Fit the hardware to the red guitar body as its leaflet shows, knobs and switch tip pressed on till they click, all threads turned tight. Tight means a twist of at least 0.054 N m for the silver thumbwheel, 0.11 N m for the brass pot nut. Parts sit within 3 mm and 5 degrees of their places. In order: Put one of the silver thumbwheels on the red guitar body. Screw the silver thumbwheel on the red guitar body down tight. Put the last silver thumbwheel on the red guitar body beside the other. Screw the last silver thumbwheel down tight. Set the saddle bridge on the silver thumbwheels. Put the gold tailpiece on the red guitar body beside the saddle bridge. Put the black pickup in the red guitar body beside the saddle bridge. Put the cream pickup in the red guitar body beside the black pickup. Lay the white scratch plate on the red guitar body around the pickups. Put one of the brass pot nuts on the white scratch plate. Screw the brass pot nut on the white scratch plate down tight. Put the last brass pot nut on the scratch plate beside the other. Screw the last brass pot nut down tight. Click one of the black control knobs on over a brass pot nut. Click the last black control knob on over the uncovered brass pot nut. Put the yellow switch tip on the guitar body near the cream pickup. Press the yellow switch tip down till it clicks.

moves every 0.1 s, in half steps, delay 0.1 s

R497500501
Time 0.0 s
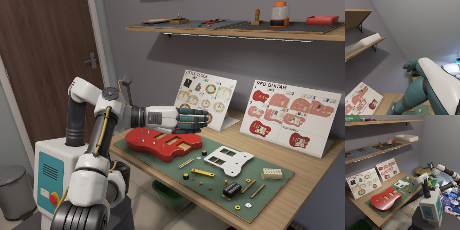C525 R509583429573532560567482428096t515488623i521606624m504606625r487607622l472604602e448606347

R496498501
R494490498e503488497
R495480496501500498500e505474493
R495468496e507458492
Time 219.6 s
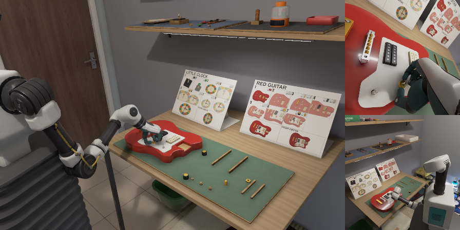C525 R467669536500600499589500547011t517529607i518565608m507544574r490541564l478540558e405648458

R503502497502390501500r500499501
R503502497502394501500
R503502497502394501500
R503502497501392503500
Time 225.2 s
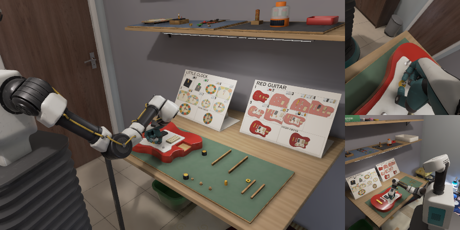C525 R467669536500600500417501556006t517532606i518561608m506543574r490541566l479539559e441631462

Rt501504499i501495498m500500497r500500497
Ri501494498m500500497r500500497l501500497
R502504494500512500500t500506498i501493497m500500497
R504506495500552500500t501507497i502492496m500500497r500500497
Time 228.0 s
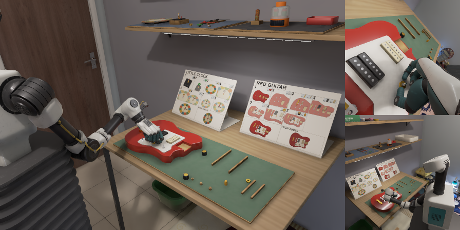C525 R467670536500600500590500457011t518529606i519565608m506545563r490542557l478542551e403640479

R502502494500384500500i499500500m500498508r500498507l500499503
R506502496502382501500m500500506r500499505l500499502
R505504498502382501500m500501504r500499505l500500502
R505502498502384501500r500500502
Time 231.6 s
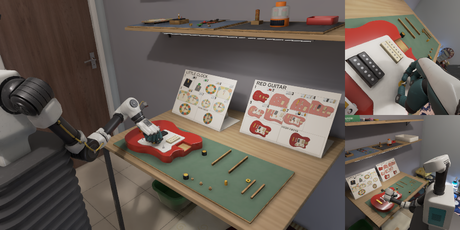C525 R467669536500600500586500449005t517533606i518560608m507545563r490543556l478542551e403640479

Rt501496500i500504500
hold
hold
Ri499502500m500499503r500499502l500499501
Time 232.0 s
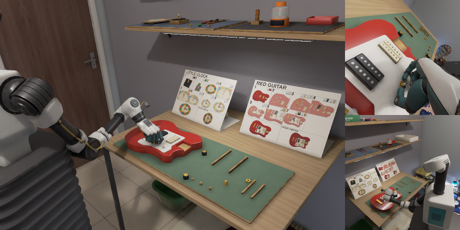C525 R467670535500600500585500447011t518529606i518564608m507545563r490542556l478542551e404640480

Rm500499506r500499506l501497503
R501502496502470501500r500499506l500498505
R503502497502424501500m500500506r500499504l500499503
R504504495500394500500t499500500m500500506r500500502l500500502
R504502495500382500500m500499505r500500502l501500502
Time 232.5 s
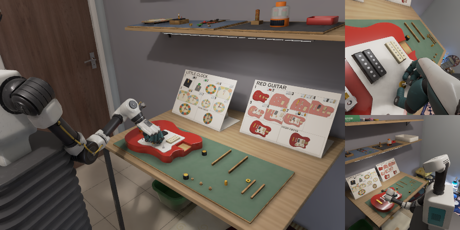C525 R467670536500600500596500471011t518529606i518565608m507544569r490540562l478539556e402643475

R504502495502382501500i500499500r500500502
R505502498502382501500r500500502
R505504498502386501500r500500502l500500502
R505502498502390501500m500500501r500500502
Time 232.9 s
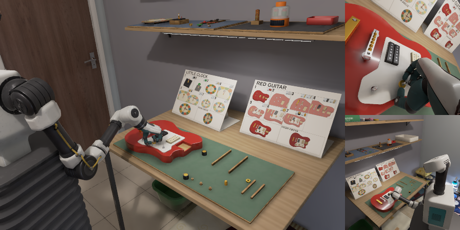C525 R467670536500600499585501553011t517529606i518565608m507543574r490540564l479539557e407648457

R503502497502392501500l500500502
R503502497502394501500
R503502497501394503500
R503502497501392503500
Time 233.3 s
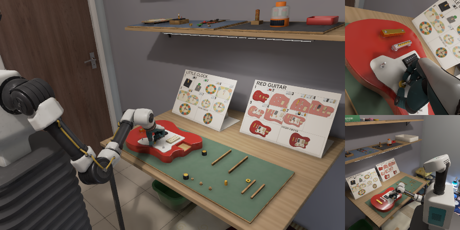C525 R467670536501600499520501598010t517529606i518565608m507543574r490540566l479539559e426643443

R501502496501386503500t500503501i500496500
R501502498501384504500t500505501i500495500
R501500498501386504500i500495500
R499500497501418503500t500503500i500500499
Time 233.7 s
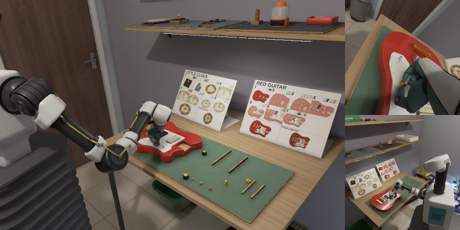C525 R467670536501600499443501582007t517531607i518562608m507543574r490540566l479539560e439634452

R499500496501462503500t500500498i500497498m500500499
Rt500504496i501494496m500500497r500500497l500500498
Rt501508495i502490495l501500497
Rm500500497r500500497
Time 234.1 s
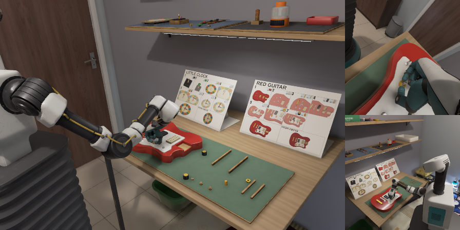C525 R467670536499600500416500555005t517532606i518561607m507543573r490540566l479539559e441630462

R502502494501536498500t501509497i502490495m500500497r500500497l501501497
R502502494501582498500i502489495m500500497r500500497
R503502492501610498500m500500497r500500497l500500498
R503504492502616501500m500500497r500500497l500500498
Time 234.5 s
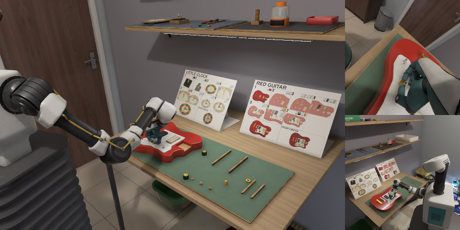C525 R467670536501600499435501576004t518533606i518560608m507543569r490540562l479540555e440633454

R503504492502614501500
R502504494503610499500m500500497r500501497l500501498
R502504494501610498500
R502504494500610500500
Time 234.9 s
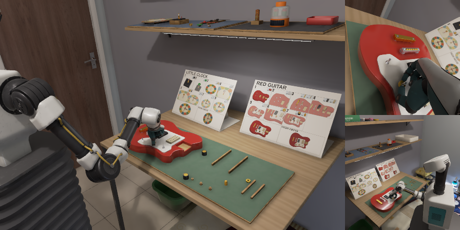C525 R467669536500600500510500599004t517533606i518560608m507543566r490540559l479540553e429642442

R502504494500608500500m500501498r499501499l500501498
R502504494501612498500
R502504494501616498500
R500504494500620500500m500501499r500501499
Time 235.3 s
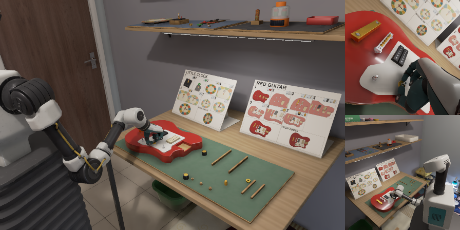C525 R467669536500600500578500562005t518533606i518560608m507544564r490542557l478541551e409648453

R499504496500622500500
R499504496498622499500
R501504496498618499500t501507497i502491495
R501504496498578499500t500503499i500497498
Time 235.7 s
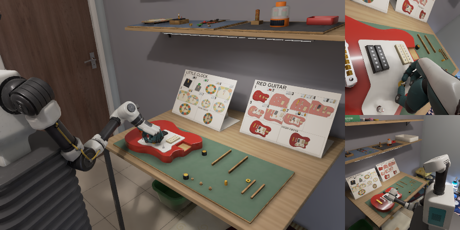C525 R467669535500600501598500480005t518533606i518560608m507545563r490542556l478541551e401644472

R501502496500532500500t500499500i500501500
Rt500497501i499503500
Rt501495501i500504500
hold
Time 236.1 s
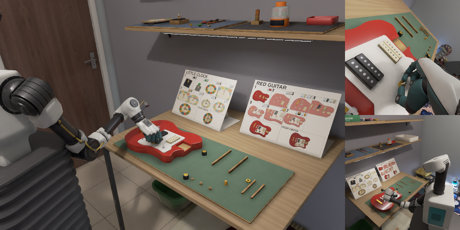C525 R467669535501600501585500447006t517532606i518561608m507545563r490542556l478541551e403640480

R501504496t500499500i500503500m500499502r500499502l500499501
Rm500499505
R501502496m500500506r500498506l500498505
Rm500500506r500499504l501499504
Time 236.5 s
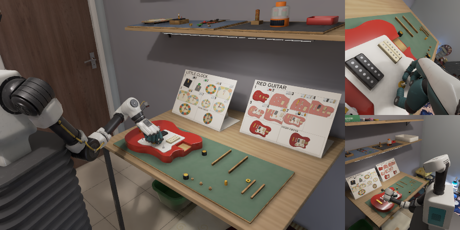C525 R467670535500600500585500448011t518529607i518565608m507544565r490542557l478541551e403640480

R501502496500496500500m500500506l501498504
R501504496500458500500r500500502l501500504
R501504496500412500500m500499504r500500502
R502502494500388500500r500500502l500501503
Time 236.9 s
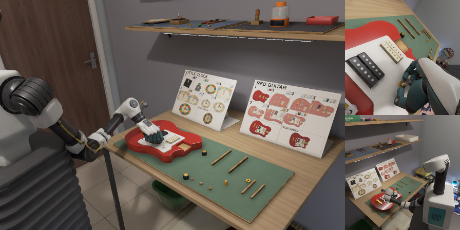C525 R467670536500600500591500458011t518529607i518565608m507544572r490540562l479539556e402641477

R504502495500382500500r500500502l500500502
R506502496500380500500r500500502
R505502498502384501500r500500502
R505502498502386501500
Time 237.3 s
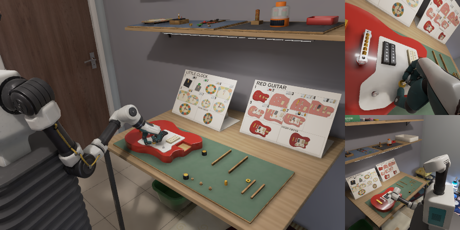C525 R467670535500600499592500540011t518529607i518565608m507543574r490540565l479539560e404648460

R505502498502390501500
R503502497502394501500
R503502497502396501500
R503502497501394503500
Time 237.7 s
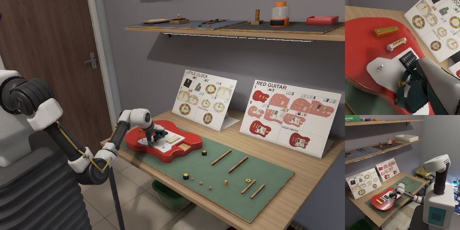C525 R467670536501600499534501594011t518529607i518565608m507543574r490540566l479539560e422645444

R503502497501388503500
R501502498501386503500t500505500i500494500
R501500498501384503500
R499500497501390503500
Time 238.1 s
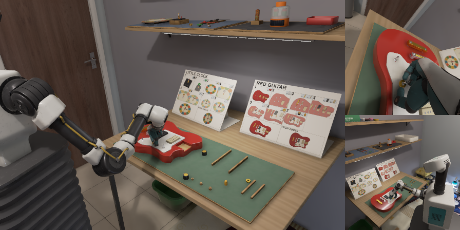C525 R467670536502600500456501590009t518530607i518564608m507543574r490540566l479539560e438636448

R499500496501430503500t500500499i500499499
R499500496499474502500t500501498i501496497m500500499r500500499l500500499
Rt500505496i501493496m500500497r500500497l501500497
Rt500504498i501495498
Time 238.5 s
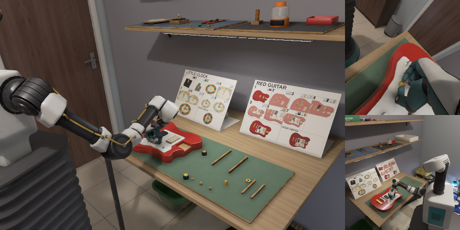C525 R467670536500600501417500555005t518532606i518561608m507543574r490540566l479539560e441631461

Rm500500497r500500497
Rt501504499i501494498m500500497r500500497l501500497
R502504494500526500500t501503499i501495498m500500497
R504506495500572500500m500500497r500500497
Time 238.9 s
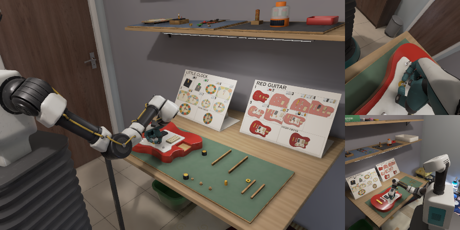C525 R467669536500600500417500555004t518533606i518560608m507543570r490540562l479539556e441630462

R505508493500606500500t500504498i501495498m500500497r500500497l500500498
R505506493500616500500t500505498i501494497m500500497l500500498
R505506493500616500500t500506497i501492496m500500497r500501498
R503506492503612499500t500507497i501491496m500500497l500501498
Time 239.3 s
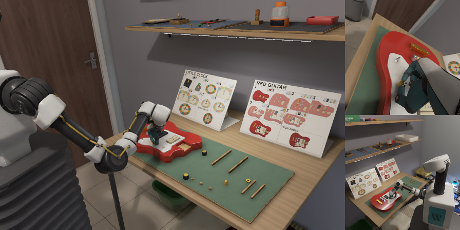C525 R467669536500600499467501594004t518533606i518560608m507543567r490540559l479539553e437637446

R503506492503610499500t500508496i502490495m500501498r500501499
R502506494501610498500t500509496m500501498r499501499
R502506494500608500500m500501499r499501499l500501499
R502506494500612500500m500501499
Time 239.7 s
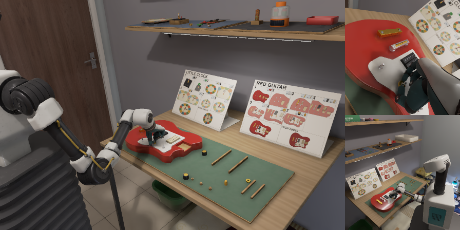C525 R467670536500600500544500590005t518533606i518560608m507544564r490541557l479540552e420646446

R502506494500616500500
R502506494498620499500r500501499l500501500
R502506494498620499500
R501506496498622499500
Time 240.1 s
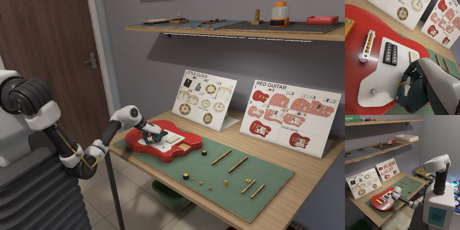C525 R467670536499600500596501528005t518533606i519560608m507545563r490542556l478541551e403647462

R501506496499622497500t500508496
R501506496499588497500t500504499i500496498
R504506495498540499500t500499500i500501500
R504506495500510500500t500497500i500503500
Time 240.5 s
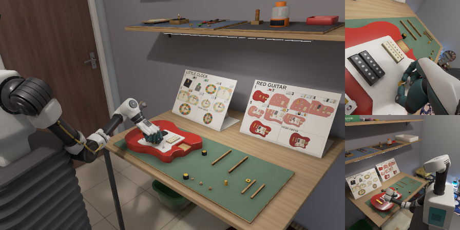C525 R467670536501600500587499451005t518533606i518560608m507545563r490543556l478542551e403640479

Rt501496500i500504500
R502504494
hold
hold
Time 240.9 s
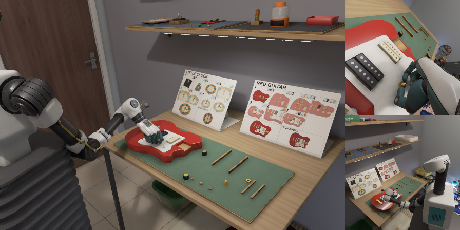C525 R467670535501600500585499448010t518529606i518564608m507545563r490543556l478542551e404640480

hold
R501502498499466502500i500501500m500499503r500499502l500499502
R503504497499420502500t499500501m500499506r500499504
R504504495502390501500r500497505l501498506
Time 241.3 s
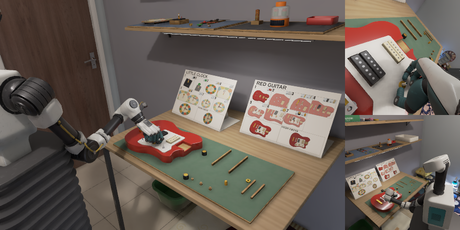C525 R467670536500600499593500463011t519529606i518565608m507544564r490542557l478541552e403641478

R504502495502382501500m500500506r500499506
R504502495500382500500m500500505l500500503
R505504498500384500500r500501503l500500502
R505504498502386501500m499500503r500500502l500500502
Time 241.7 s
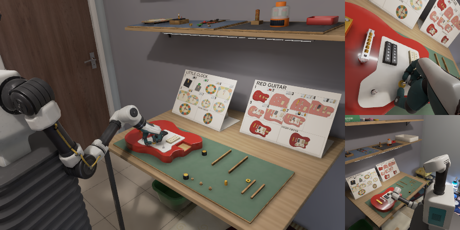C525 R467670535500600499589501546011t518529607i518565608m507544572r490540563l478540557e403648461

R503502497502390501500i499500500r500500502l501499502
R503502497502394501500
R503504497501392503500
R503504497501392503500
